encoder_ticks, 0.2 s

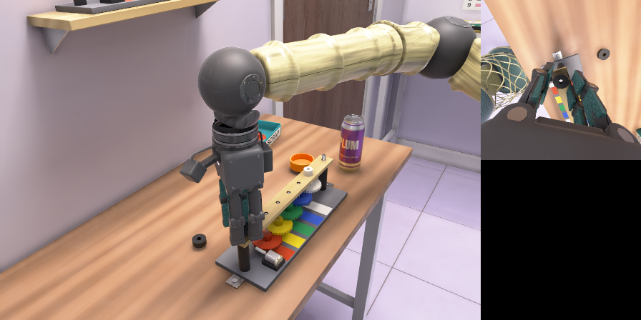R joints 109 14 92 98 -71 -93 -159, 637 159 110, 0 1 -100, 89 -45 0, 35. Torso joints 399. Camera 294 456 488, 65 -57 -50, -69 -72 -6
3284,2211,3091,3161,1240,986,240,35,399

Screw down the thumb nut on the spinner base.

3280,2210,3095,3161,1237,982,213,35,399
